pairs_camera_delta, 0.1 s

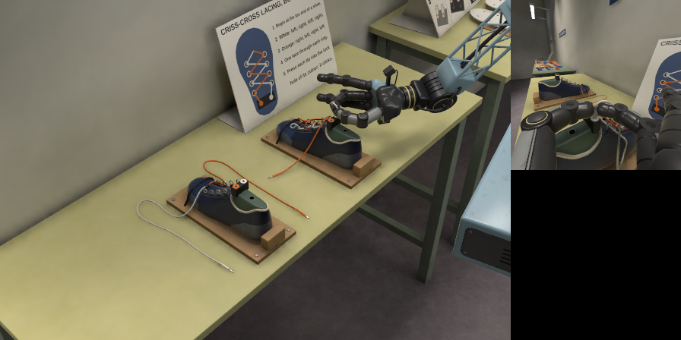R 198 -149 1658, -97 19 -16, -24 -59 77, 3, tips 0 -15 157, 30 113 165, 0 11 159, -30 114 166. Base. Camera 1087, -2 -77 -63

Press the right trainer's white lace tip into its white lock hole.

position x=+0 y=+0 z=+1 rotation rx=+0.0 ry=+0.0 rz=+0.0 grip=+12 thumb thumb_x=+0 thumb_y=-5 thumb_z=+1 index index_x=+0 index_y=+11 index_z=-9 middle middle_x=+0 middle_y=+7 middle_z=+1 ring ring_x=+0 ring_y=+10 ring_z=-8 | base forward=+0 left=+0 turn_left=+0.0
